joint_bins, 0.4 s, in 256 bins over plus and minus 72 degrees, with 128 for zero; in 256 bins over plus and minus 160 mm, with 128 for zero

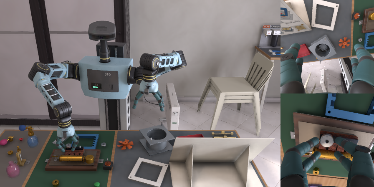R joints 112 15 -124 78 -62 69 122, 528 -71 881, 0 0 -100, -34 94 0, 33, tips 19 -25 131, 19 25 131, -19 24 131, -19 -24 131. L joints 150 53 -130 88 122 -103 117, 452 332 1122, 0 0 -100, 0 -100 0, 112, tips 19 66 131, 19 -66 131, -19 -66 131, -19 66 131. Torso joints 623. Base. Camera 1536 478 1733, -88 -15 -45, -17 99 0

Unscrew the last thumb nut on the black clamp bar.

133 128 121 130 134 124 180 75 128 128 128 128 128 128 128 128 128 128 128 128 128 128 128 128 128 128 128 255 128 128 128 128 128 128 128 128 128 128 128 128 128 128 128 128
